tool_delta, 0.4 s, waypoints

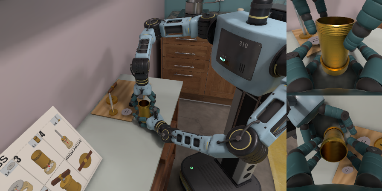R -34 606 733, 0 100 1, -100 0 8, 54, tips 19 -35 131, 19 35 131, -19 35 131, -19 -36 131. L -34 662 732, -51 18 84, 85 0 52, 95, tips 19 55 131, 19 -56 131, -19 -38 134, -19 40 133. Base. Camera 694, -4 60 80, 100 6 0

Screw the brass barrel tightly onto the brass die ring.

R500500499499500379501t500500500i500500500m500500500 L500500500500500500501t500500500i500500500m500520497r500479498 B500500500
